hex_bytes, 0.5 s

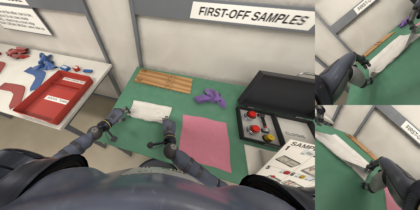R 50 668 275, 0 88 47, 0 -47 88, 33, tips 15 23 124, 24 71 126, 7 71 125, -10 40 66, -21 39 60. L -209 651 336, 29 83 47, -44 55 -71, 34, tips 15 -22 125, 24 -70 126, 6 -71 125, -10 -40 66, -21 -39 59. Base. Head 6 57. Camera 1546, 0 84 54, 100 0 0

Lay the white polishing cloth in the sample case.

8147837EEA2B7FB801A7180080080080080080080080080080080080080080080080B7B76FB7118CC93FA6A800800800800800800800800800800800800800800800800800800800800
